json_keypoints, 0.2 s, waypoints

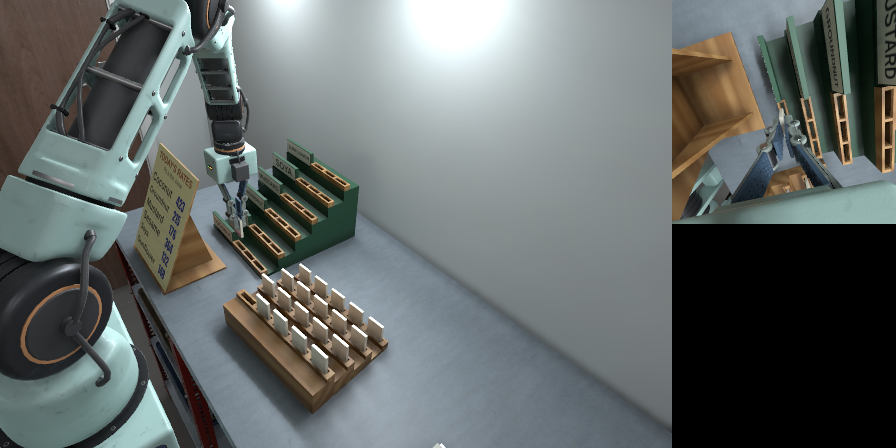R 406 371 951, -1 0 -100, 100 0 -1, 5. Base. Camera 84 -370 1511, 52 62 -58, 78 -62 5
{"arm": {"points": [406.9, 371.4, 1071.2, 393.6, 371.1, 951.3, 418.3, 371.3, 951.1]}, "base": [0.0, 0.0, 0.000]}

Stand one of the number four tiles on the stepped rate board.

{"arm": {"points": [406.6, 371.2, 1048.2, 395.9, 371.1, 928.3, 415.9, 371.2, 928.2]}, "base": [-0.2, 0.1, 0.000]}
